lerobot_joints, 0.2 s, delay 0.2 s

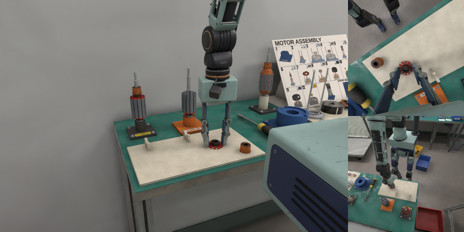R joints -7 47 0 109 0 23 18, 486 55 26, 1 0 -100, 19 98 0, 40. Torso joints 428. Base. Camera -102 312 362, 90 -21 -38, -24 -97 -4
{"j1.pos": -7.0, "j2.pos": 47.3, "j3.pos": 0.0, "j4.pos": 109.4, "j5.pos": -0.2, "j6.pos": 22.9, "j7.pos": 18.3, "grip.pos": 29, "t1.pos": 427.9, "forward.pos": 0.0, "left.pos": 0.0, "turn_left.pos": 0.0}

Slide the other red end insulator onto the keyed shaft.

{"j1.pos": -7.0, "j2.pos": 47.3, "j3.pos": 0.0, "j4.pos": 109.3, "j5.pos": -0.2, "j6.pos": 22.9, "j7.pos": 18.3, "grip.pos": 0, "t1.pos": 427.9, "forward.pos": 0.0, "left.pos": -0.3, "turn_left.pos": 0.0}
